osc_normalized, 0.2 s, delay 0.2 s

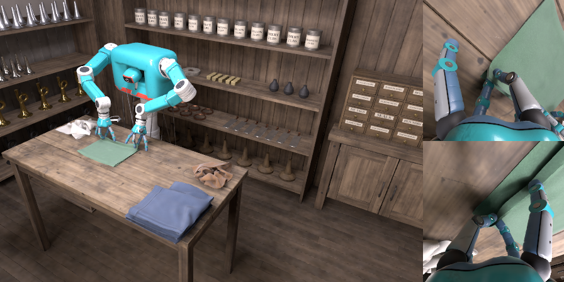R 438 85 831, 10 1 -100, 99 12 10, 0, tips 0 0 122, 76 0 122, 0 13 122, -75 0 122. L 400 316 835, 40 5 -91, 91 10 41, 0, tips 0 8 126, 76 0 122, 0 -5 127, -76 0 122. Base. Camera 1404 1549 1774, -71 -50 -50, -59 81 3

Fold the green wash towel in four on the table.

[-0.031, -0.004, -0.008, 0.001, 0.008, 0.001, 1.00, 0.000, 0.000, 0.000, 0.000, 0.000, 0.000, 0.000, 0.000, 0.000, 0.000, 0.000, 0.000, -0.015, 0.001, -0.001, -0.001, 0.001, 0.006, 1.00, 0.000, 0.000, 0.000, 0.000, 0.000, 0.000, 0.000, 0.000, 0.000, 0.000, 0.000, 0.000, 0.000, 0.000, 0.000]
